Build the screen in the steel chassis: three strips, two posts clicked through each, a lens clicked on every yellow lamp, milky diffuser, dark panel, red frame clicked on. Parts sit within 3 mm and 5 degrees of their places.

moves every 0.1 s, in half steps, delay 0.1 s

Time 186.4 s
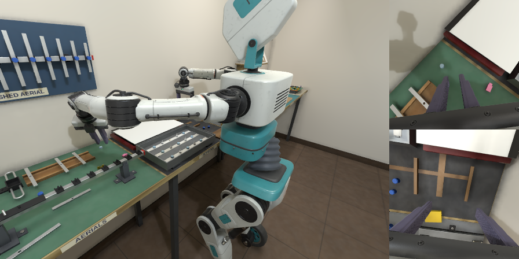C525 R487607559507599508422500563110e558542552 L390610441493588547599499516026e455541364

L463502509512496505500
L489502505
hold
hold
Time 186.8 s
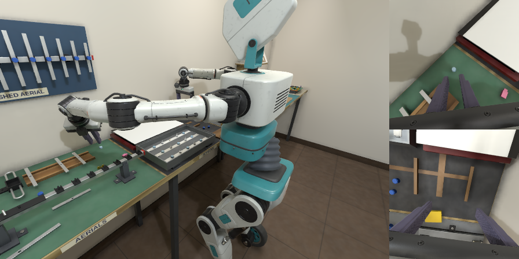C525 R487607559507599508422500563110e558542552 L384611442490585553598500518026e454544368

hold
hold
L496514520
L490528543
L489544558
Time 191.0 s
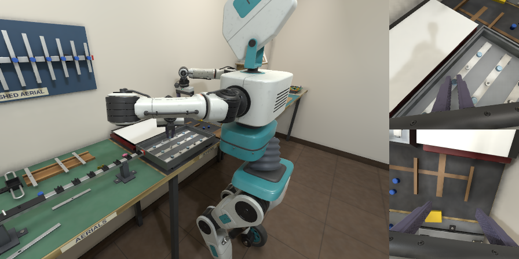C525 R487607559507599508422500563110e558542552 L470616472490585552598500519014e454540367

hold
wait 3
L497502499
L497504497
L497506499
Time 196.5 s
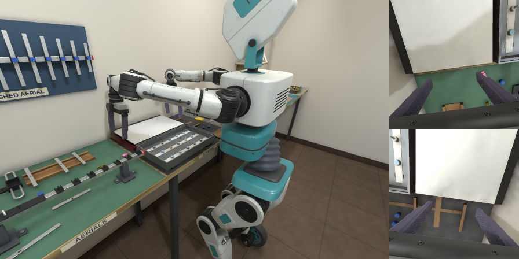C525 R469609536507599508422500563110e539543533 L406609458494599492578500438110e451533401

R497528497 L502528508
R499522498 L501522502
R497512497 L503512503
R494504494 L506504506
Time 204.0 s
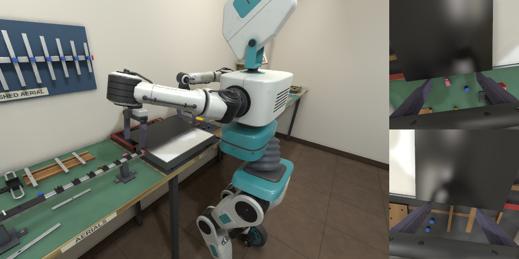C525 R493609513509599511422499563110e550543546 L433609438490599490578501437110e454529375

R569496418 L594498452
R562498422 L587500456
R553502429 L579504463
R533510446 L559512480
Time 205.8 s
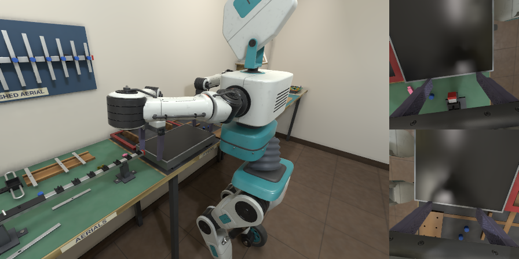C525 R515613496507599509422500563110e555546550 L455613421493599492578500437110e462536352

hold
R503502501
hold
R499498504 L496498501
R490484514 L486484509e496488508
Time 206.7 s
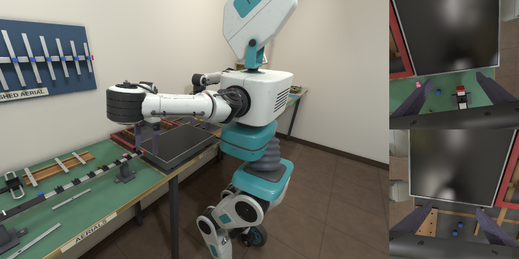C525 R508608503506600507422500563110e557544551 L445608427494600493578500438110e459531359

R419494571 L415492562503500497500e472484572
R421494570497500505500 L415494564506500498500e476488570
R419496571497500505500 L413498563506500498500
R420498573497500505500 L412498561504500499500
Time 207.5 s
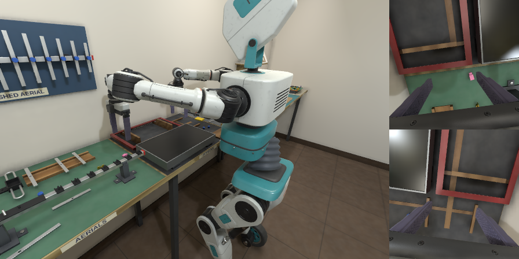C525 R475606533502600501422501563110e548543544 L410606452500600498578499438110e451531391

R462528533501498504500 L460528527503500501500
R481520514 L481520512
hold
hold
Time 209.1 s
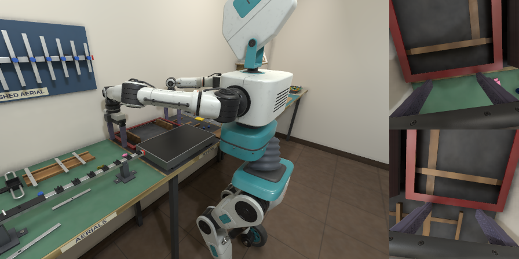C525 R465620539502600502422500563110e540549534 L402620460499600498578500437110e450539404

R508430470 L530430503
R529444451 L552444484
R550468432 L573468467
R564484422 L589486456
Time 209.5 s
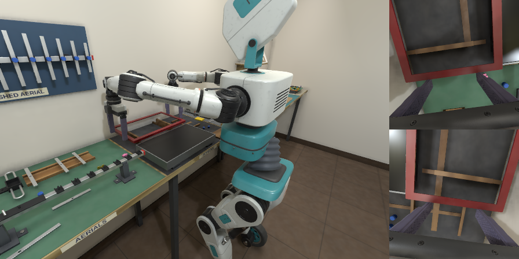C525 R470609535502600502422500563110e544545539 L407609457498600498578500437110e451532397

R573490417 L595492450
R576494414 L599496448
R576496414 L600496446e524502409
R576496414 L600496446e528502416
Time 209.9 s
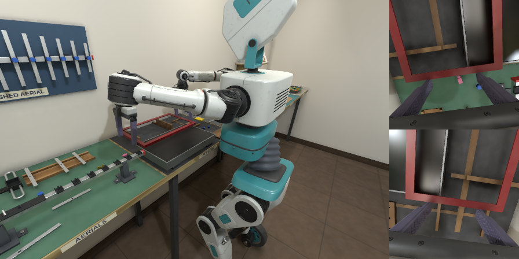C525 R487608521501600503422499563110e555545549 L424608443497600498578501437110e453530375

R576496414 L600498446
R570498415 L595500450
R564502422 L588502454
R545506436 L572508469
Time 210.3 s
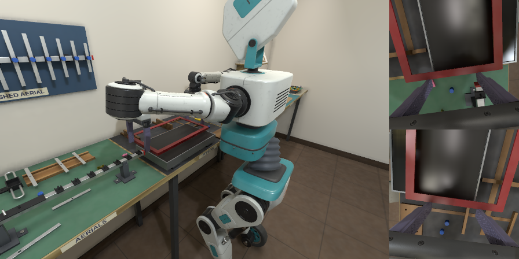C525 R505608506502600503422499563110e561545554 L442608428497600498578501437110e460533356

R525512452 L550514487
R506510467 L534512500
hold
hold
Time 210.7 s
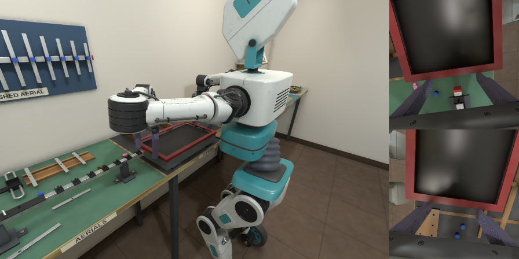C525 R514611499502600503422500563110e562547554 L451610421497600497578501437110e464537349

hold
R486500481494500506500 L513504515
R486504481 L512508513
R486506481 L514510512
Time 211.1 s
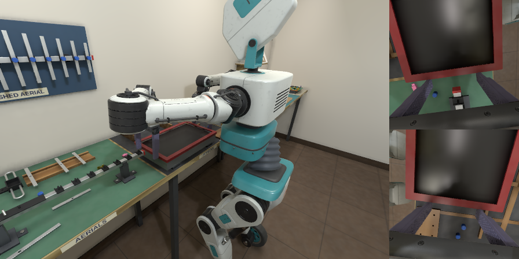C525 R514611499503600503422500563110e562547554 L451611421498600497578500437110e464537349

R486508481 L515512514
R486510481 L513512515
R484510482 L514512517
R483510480 L515514516
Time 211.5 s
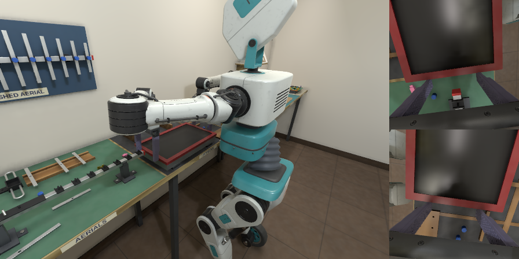C525 R514614499503600503422500563110e561549554 L451614421498600497578500437110e464538349

R483512480 L516514518
R485514478 L516516518
R485512478
hold
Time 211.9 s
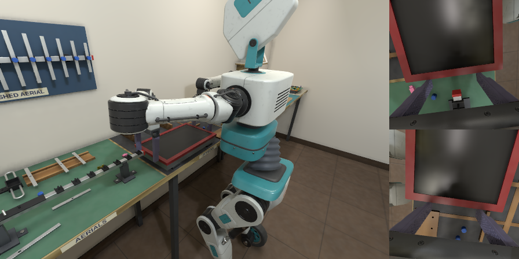C525 R514615499503600503422500563110e561549554 L451615421497600497578500437110e464538349

hold
R483506478 L515506516
R485502478 L515502516
R485500479 L515500514
R486498483 L512498513
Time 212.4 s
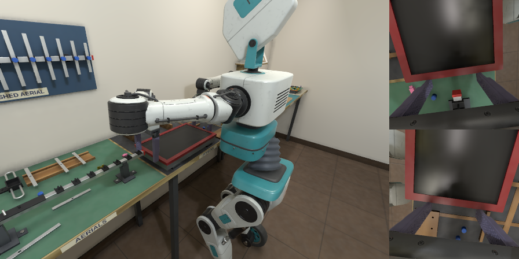C525 R514615499503600503422500563110e561549554 L451615421498600497578500437110e464538349

hold
R490498486494500506518 L511496509507498496518
R501492497 L501492496
R516482512 L491482478
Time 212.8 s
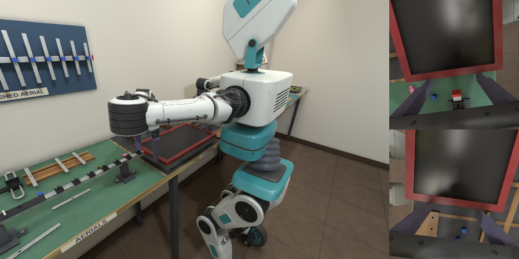C525 R514615499502600502422500563110e562549554 L451614421498600499578501437110e464538348

R530450522 L486450462
R537422518e540454521 L491422459e519506480
R535410510 L497412463
R528418504 L503422470
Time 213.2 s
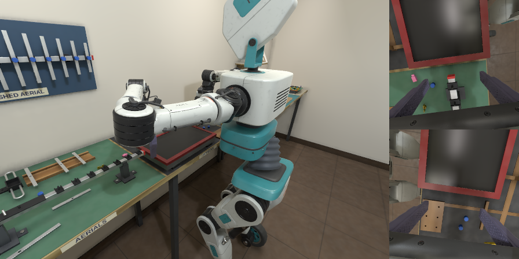C525 R522599503499600500422499563128e571541559 L449599413500600501578501438128e471540340

R516452499 L504452484
L501484496
hold
hold
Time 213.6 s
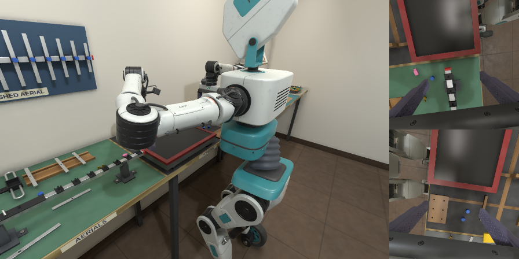C525 R524593503500600500422499563128e572538559 L449593411500600501578501438128e472540340

hold
hold
hold
hold
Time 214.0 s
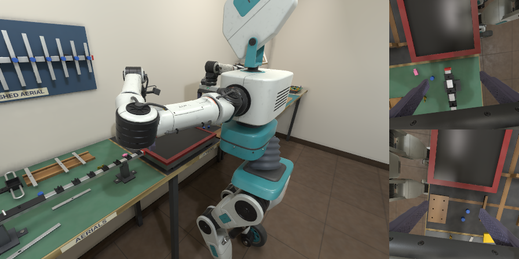C525 R524593503500600500422500563128e572538559 L449593411500600500578500438128e471540340

hold
hold
hold
hold
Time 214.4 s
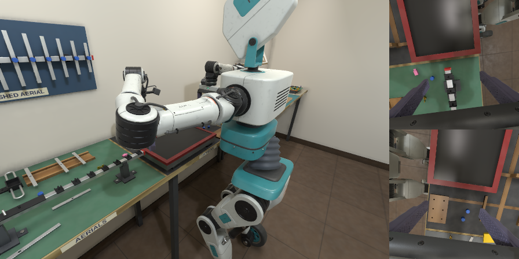C525 R524593503500600500422500563128e572538559 L449593411500600500578500438128e471540340

done
